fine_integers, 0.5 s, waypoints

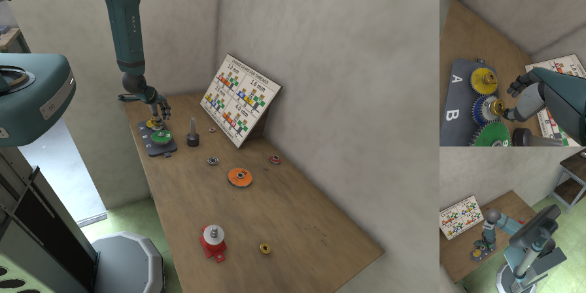R 363 321 77, 17 -9 -98, 49 87 1, 34, tips 10 19 124, 24 68 125, 6 69 125. Base. Camera 373 -461 571, 24 73 -64, 97 -25 8
36319,32142,7747,7537,28536,-631,3430,1044,1937,12398,2367,6829,12525,635,6904,12548,0,0,0

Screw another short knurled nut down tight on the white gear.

34868,31010,7605,6085,28222,-773,3495,1951,2024,12480,2386,6803,12525,631,6911,12545,10,0,0
